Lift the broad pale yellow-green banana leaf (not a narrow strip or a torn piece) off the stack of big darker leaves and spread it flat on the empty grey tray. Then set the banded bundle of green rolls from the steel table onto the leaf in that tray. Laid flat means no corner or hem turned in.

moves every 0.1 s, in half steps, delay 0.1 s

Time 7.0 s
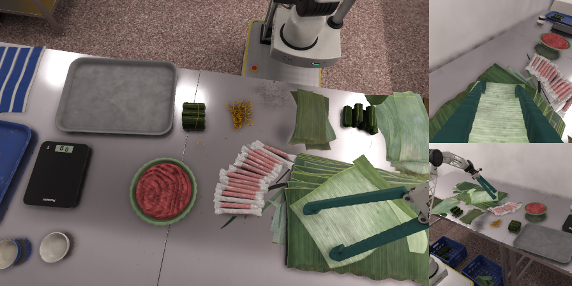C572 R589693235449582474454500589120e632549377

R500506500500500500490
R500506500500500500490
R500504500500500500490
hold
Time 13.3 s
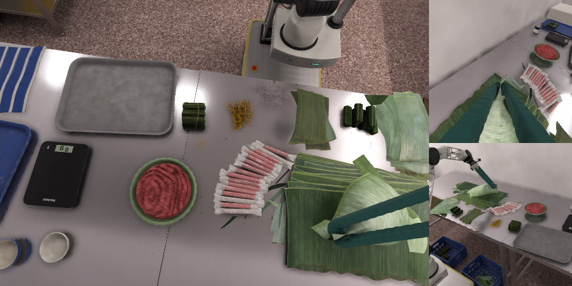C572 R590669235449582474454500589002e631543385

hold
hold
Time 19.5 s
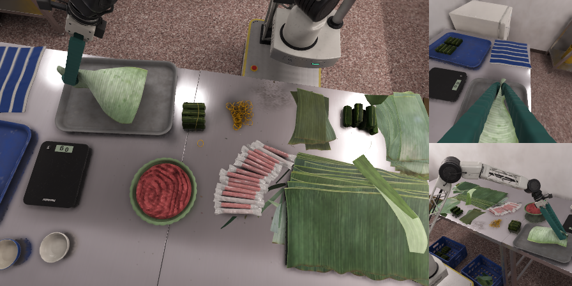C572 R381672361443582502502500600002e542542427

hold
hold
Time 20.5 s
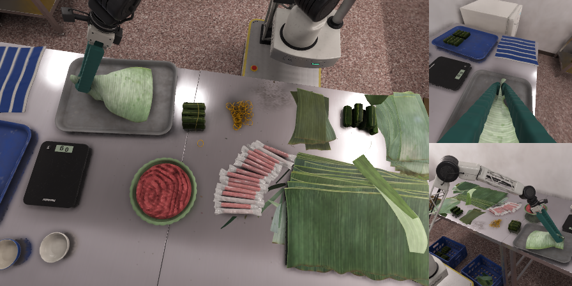C572 R387683359443582495492500600002e544541429

R500514500500500500540
R502502499500500500540
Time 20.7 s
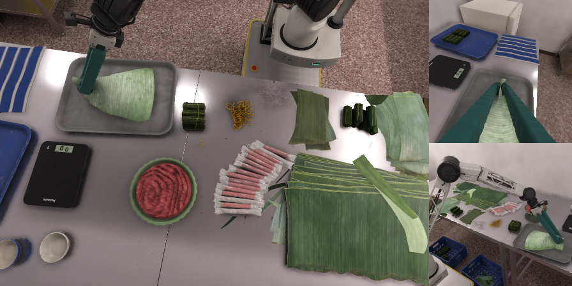C572 R387685359443582495492500600002e543541429

R500500500502500499540
R500498500500500500540
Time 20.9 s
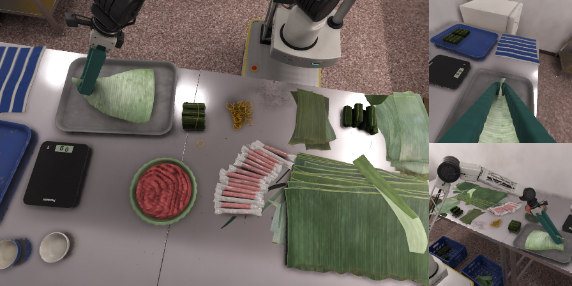C572 R387685359443582495492500600008e543541429

R500500500500500500540
R501498502500500500540
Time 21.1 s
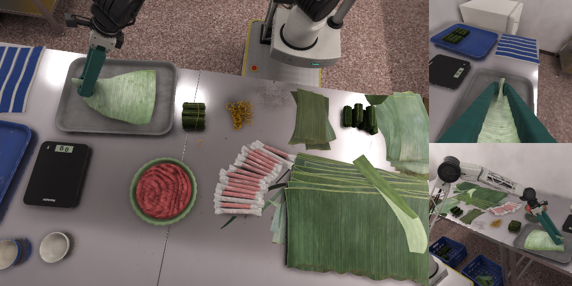C572 R387685359443582495492500600020e543541429

R500500500500500500540
R500498500500500500540
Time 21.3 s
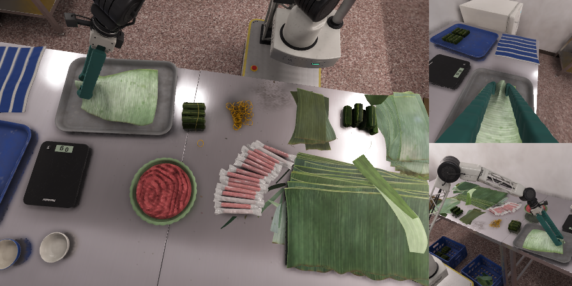C572 R387685359443582495492500600042e543541429

R500500500500500500540
R500500500500500500537
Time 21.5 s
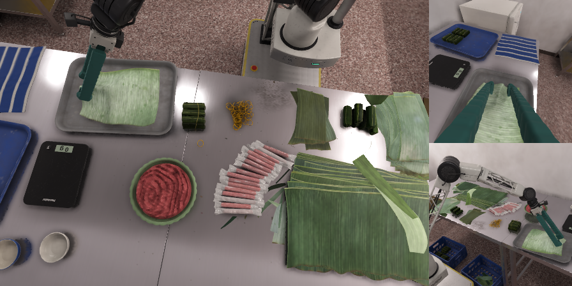C572 R387685359443582495492500600060e543541429

hold
hold
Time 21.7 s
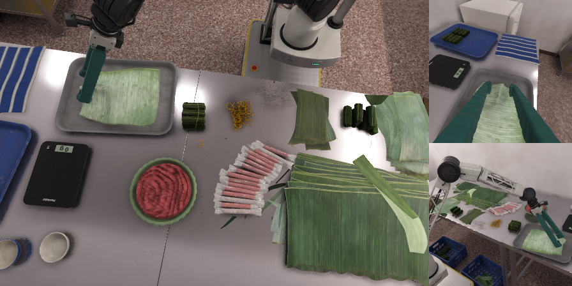C572 R387685359443582495492500600078e543541429

hold
hold
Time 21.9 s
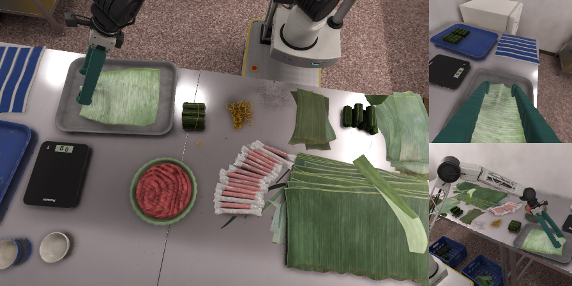C572 R387685359443582495492500600092e543541429

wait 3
R496508500500504500500
R492518501500510500500
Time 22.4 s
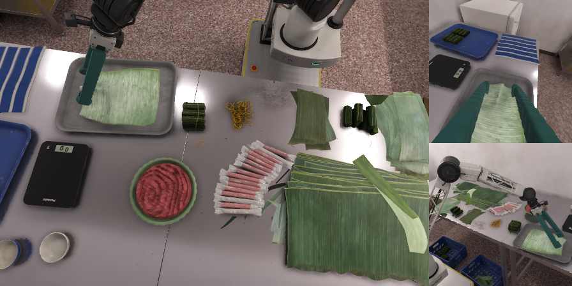C572 R387685359443582495492500600092e543541429

R487524501500512500500
R487522501500512500500
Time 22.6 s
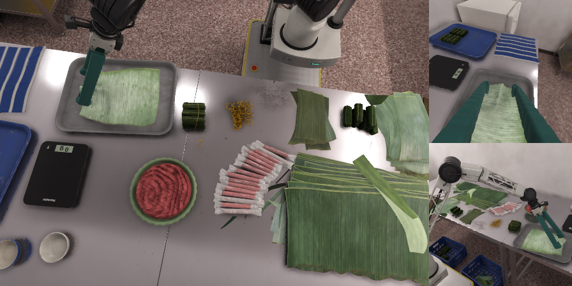C572 R386687359443582497495500600092e541543427

R489526500500512500500
R494528500501510502500
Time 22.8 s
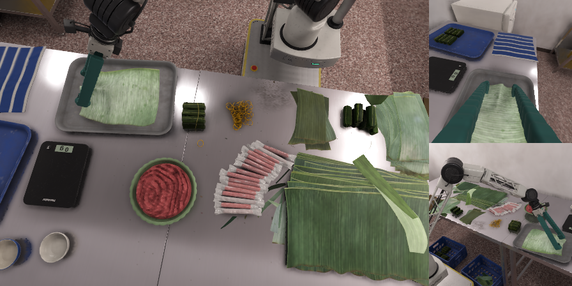C572 R384690359443582499499500600092e539545425

R496522501
R498518501500502500532
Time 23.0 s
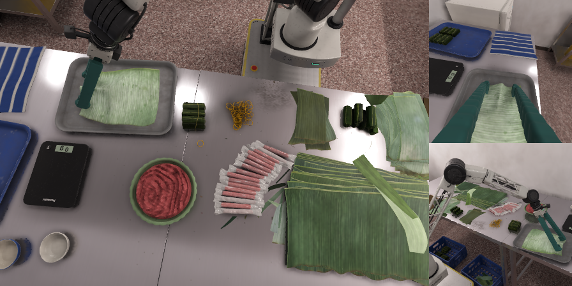C572 R383693359443582502503500600092e537547423

R501512502
hold
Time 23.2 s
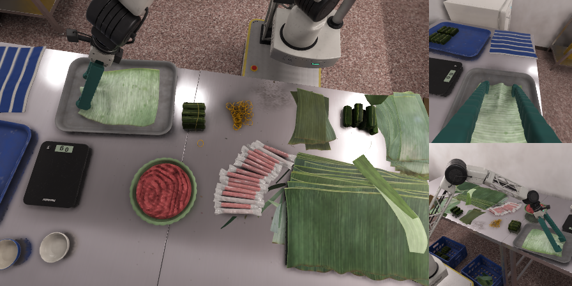C572 R383694359443582502504500600092e537547422

hold
hold
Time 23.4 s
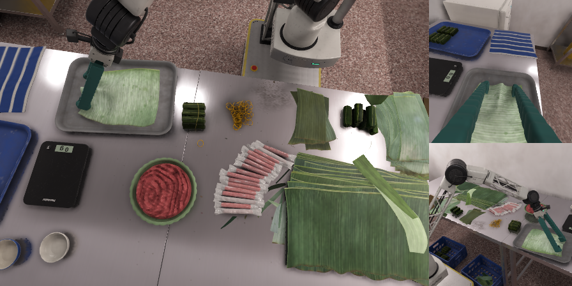C572 R383695359443582502504500600096e536547422

hold
hold
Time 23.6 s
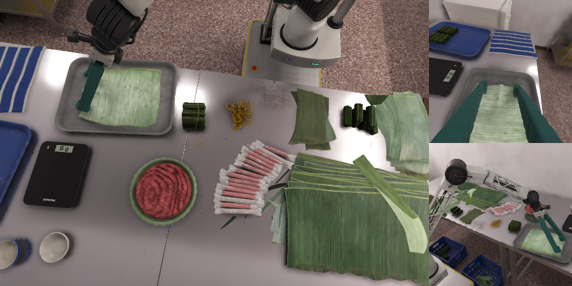C572 R383695359443582502504500600112e536547422

hold
hold
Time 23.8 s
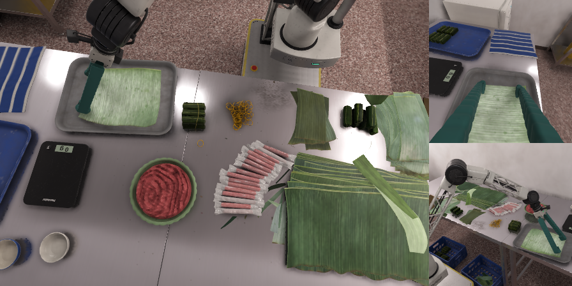C572 R383695359443582502504500600123e536547422

R498504501
R498506501500500500504
hold
R501506502
hold
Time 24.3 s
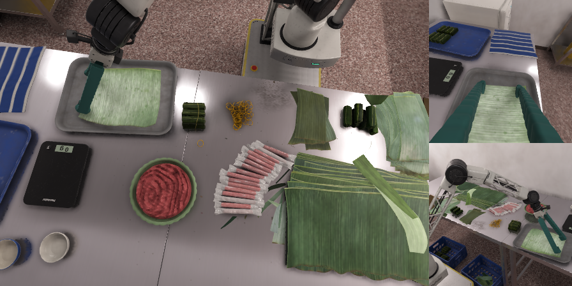C572 R383695359443582502504500600124e536548422

hold
hold
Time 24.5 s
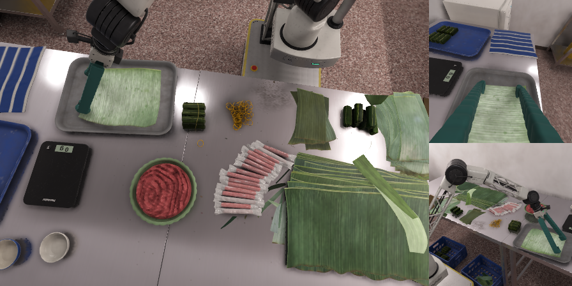C572 R383695359443582502504500600126e536548422

hold
hold
R504488500499498503500
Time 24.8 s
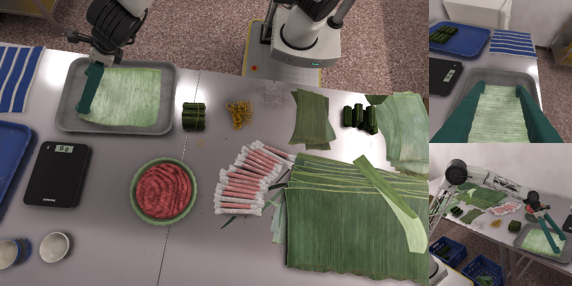C572 R383695359443582502504500600127e536548422

R513466499500496504500
R522434500498496507500
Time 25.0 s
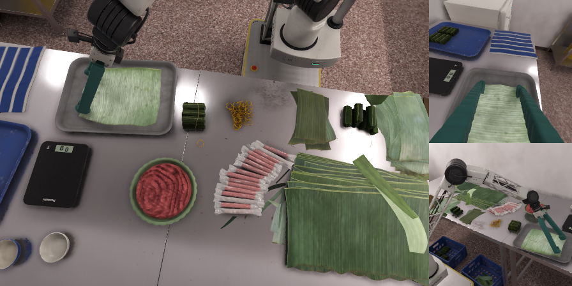C572 R383695359442582502504500600127e537547422

R527416498497494508500
R544406498496488512500
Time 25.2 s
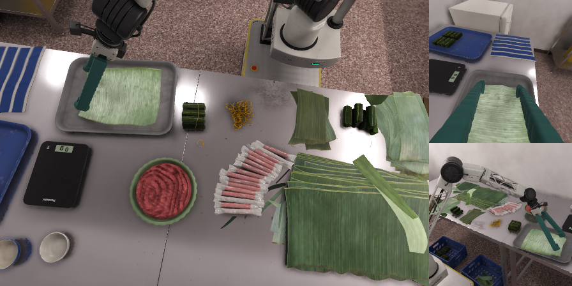C572 R386688359440580501502501600127e541544425

R558414495499480513500
R570438492503474514500
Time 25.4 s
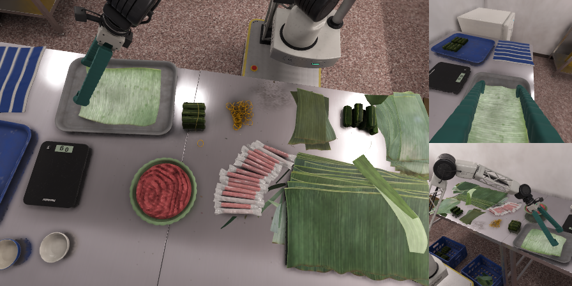C572 R390678359437577497498502600127e549538429

R574472491505468513500
R580490490504466511500
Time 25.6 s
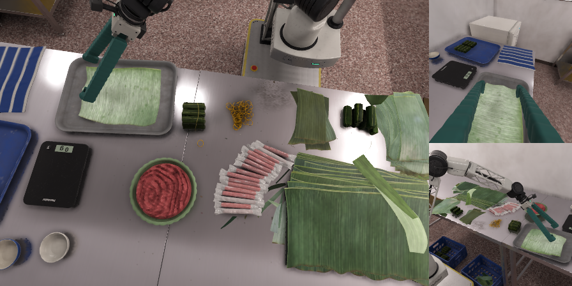C572 R399670358432573490486500599127e559532435

R583492492504464509500
R582496490503462507500
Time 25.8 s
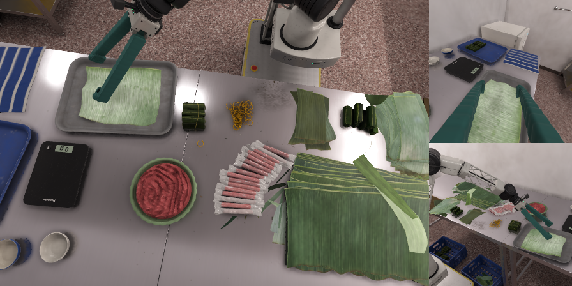C572 R408669357430570482473498596127e566528440

R583498492501462504500
R586498490501462502500
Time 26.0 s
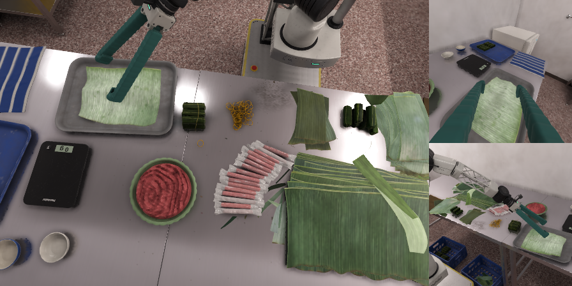C572 R417669356431567473460495591127e573525445

R588500489503462501500
R591506491502462499500
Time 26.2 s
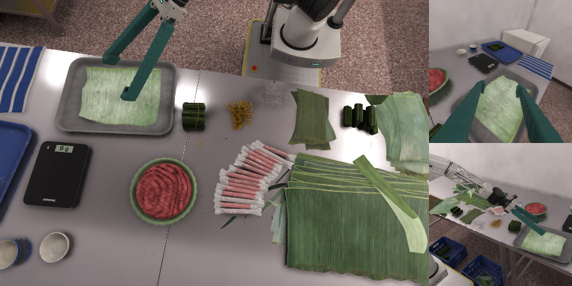C572 R426667355435567464448494585127e579522451

R593508490500462500500
R592508488501462497500
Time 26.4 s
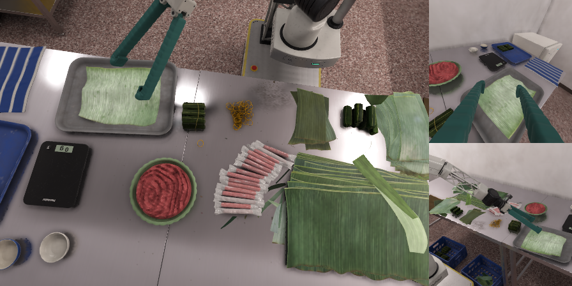C572 R435667354439566456437493577127e584520456

R590508489502460495500
R594506489504458494500
